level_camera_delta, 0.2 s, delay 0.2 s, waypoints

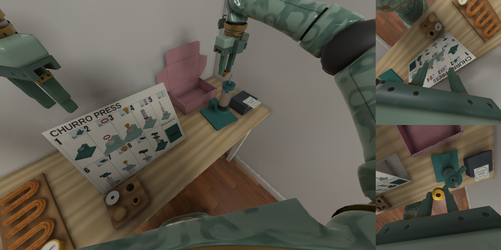R 148 256 486, 0 100 -2, 85 1 53, 29. L -275 179 201, 0 100 0, -97 0 22, 48. Base. Camera 1369, 0 78 62, 100 0 0

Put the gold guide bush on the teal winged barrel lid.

R533484541501502499492 L500500500 B500500500
